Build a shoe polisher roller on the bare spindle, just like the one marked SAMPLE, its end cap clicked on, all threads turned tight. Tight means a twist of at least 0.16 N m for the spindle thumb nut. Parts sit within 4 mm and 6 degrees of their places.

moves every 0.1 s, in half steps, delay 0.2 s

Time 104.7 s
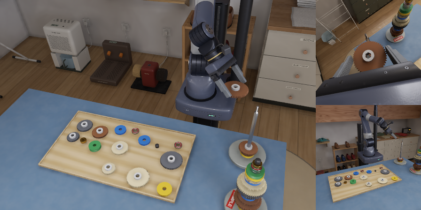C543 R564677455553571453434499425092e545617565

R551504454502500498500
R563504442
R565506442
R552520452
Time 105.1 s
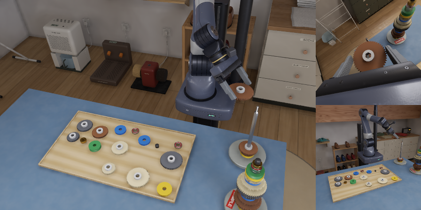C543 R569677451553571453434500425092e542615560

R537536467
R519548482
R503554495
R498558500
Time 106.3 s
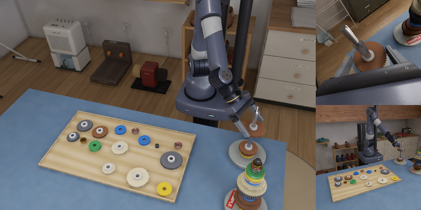C543 R582716440554570453434501425092e542613524

R500572500
R500544500
R500522500
R498510500
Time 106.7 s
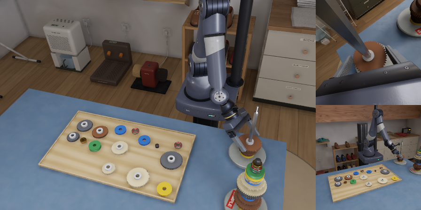C543 R582736440553570453434501425092e545619503

hold
hold
R500506500500500502513
hold
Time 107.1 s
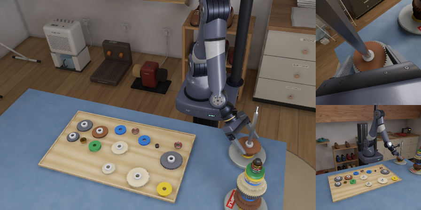C543 R582738440554570453434501425092e546620500

hold
hold
R495498505
R475476521
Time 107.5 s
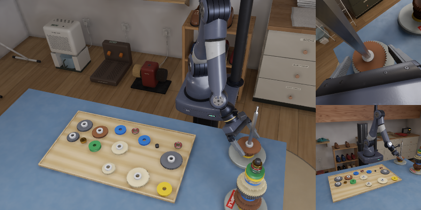C543 R582738439553571453434500425105e546620500

R450454541
R426448554
R408458553500500500480
R390482542502502500500
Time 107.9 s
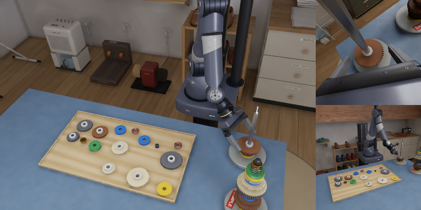C543 R576733444553571453434500425105e542617509

R379506530502504500500
R374516524
R374516524500504502500
R372516525
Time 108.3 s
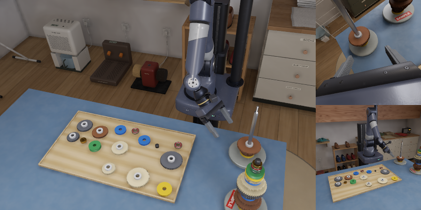C543 R553727453553570453433501426086e536614521

R372516525500504500500
R372516525
R372516525502504502500
R372514525
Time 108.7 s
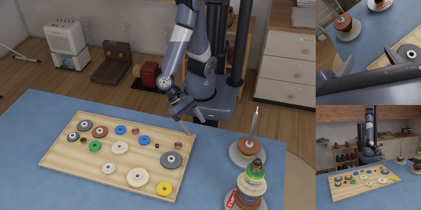C543 R526729458552570451431500428085e524616518

R374514524500504502500
R374516524500504500500
R372514525500504500500
R372514525
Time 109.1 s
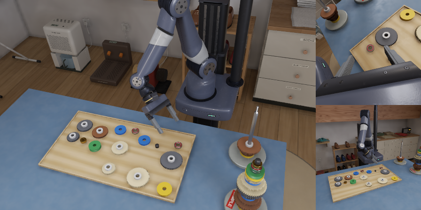C543 R498732464550570450429500430085e508621517

R374514524500504502500
R374514522
R374514522500504500500
R376514524500504500500
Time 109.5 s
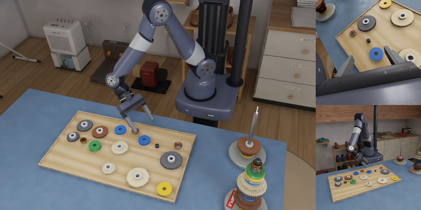C543 R471734470549570449427501431085e492628518

R374514524500504502500
R376514524500504502500
R378514524500504500500
R398512518
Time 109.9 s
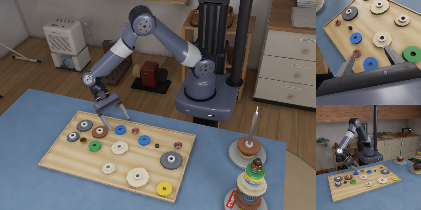C543 R443737475548570448426501433085e477640521

R425510513
R461506507498502502500
hold
hold
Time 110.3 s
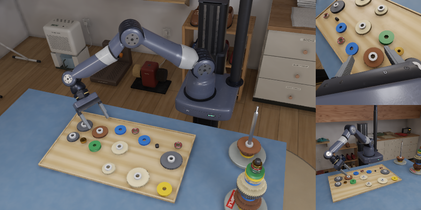C543 R421739479547570447424501434085e465655523

hold
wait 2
R502500500
R504500499
R504500499
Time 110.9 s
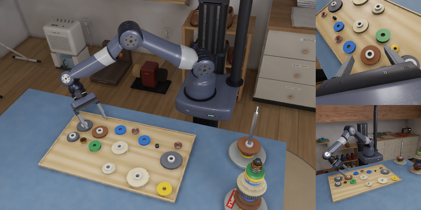C543 R419739480546570446424500435085e464656524

hold
hold
R511524492
R519546482
R516552485
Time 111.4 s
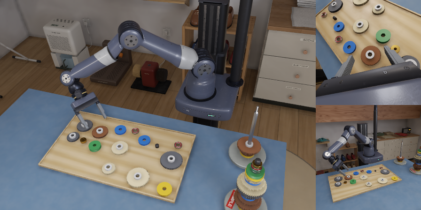C543 R419739480546570446424500435085e464655523

R509548492
R504534497
R502520500
R502510502
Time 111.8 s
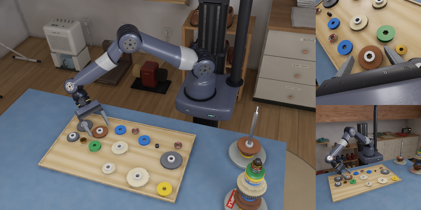C543 R422749477546570446424500435085e463659521

hold
hold
R502504500502500502460
R502504500502500502460
R502504502500500500460
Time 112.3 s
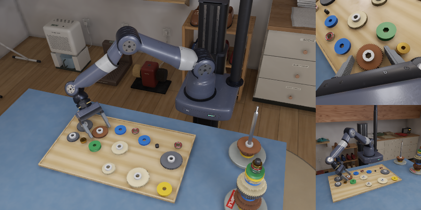C543 R422751477546570446424500435085e462660521

R502504502500500500460
R502504502500500500490
R502504502500500500490
R504484501500500500490
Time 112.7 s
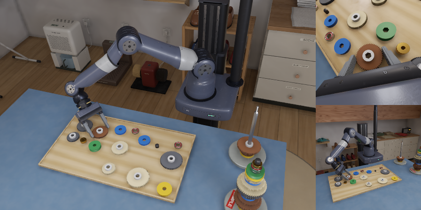C543 R422751477546571446424500435074e462660521

R508446501
R530420497
R570422492
R599434486500502500500
R613444486
